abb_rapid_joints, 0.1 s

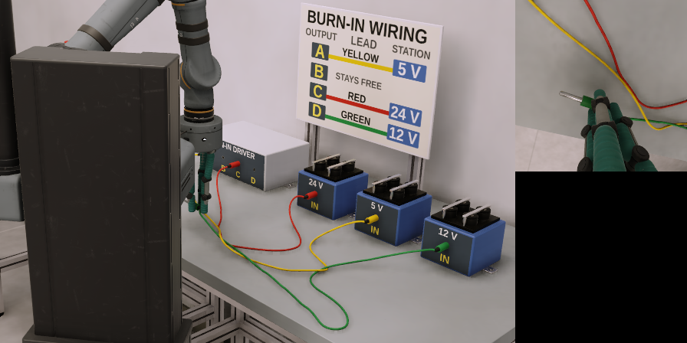R joints -59 100 42 128 -4 11 -66, 359 -58 58, 0 0 -100, 40 -92 0, 17. Torso joints 861. Base. Camera -1165 -373 714, 93 12 -35, 13 -99 3
MoveAbsJ [-59.0,100.1,42.2,128.3,-4.2,11.0,-66.0], vmax, fine, tool0;
g_MoveTo 16.5;
Set_torso [860.9];
Set_base [0.0,0.0,0.0];

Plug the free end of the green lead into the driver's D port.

MoveAbsJ [-57.3,95.9,42.7,124.5,-4.8,14.9,-55.8], vmax, fine, tool0;
g_MoveTo 0.0;
Set_base [0.0,-0.1,0.0];
